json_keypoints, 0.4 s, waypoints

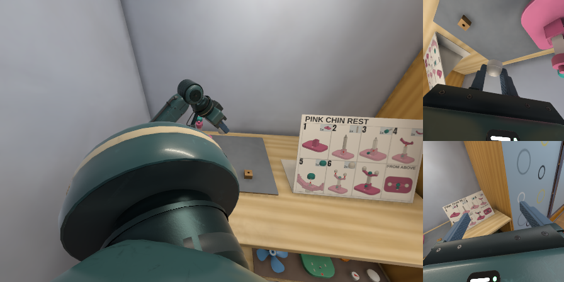R 428 -227 381, 86 51 -7, 51 -86 -3, 110. L 297 554 205, 60 12 -79, -20 98 0, 31. Base. Head 68 36. Camera 62 81 527, 30 75 -59, 93 -37 0
{"right": {"points": [325.3, -287.3, 388.9, 395.5, -170.5, 382.3, 461.3, -282.6, 378.7]}, "left": {"points": [225.1, 539.2, 300.1, 292.2, 578.4, 205.2, 302.1, 528.8, 205.2]}, "base": [0.0, 0.0, 0.000], "head": [1.193, 0.633]}

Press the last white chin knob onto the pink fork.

{"left": {"points": [189.0, 594.5, 339.1, 250.2, 635.9, 243.9, 259.0, 618.0, 243.9]}}
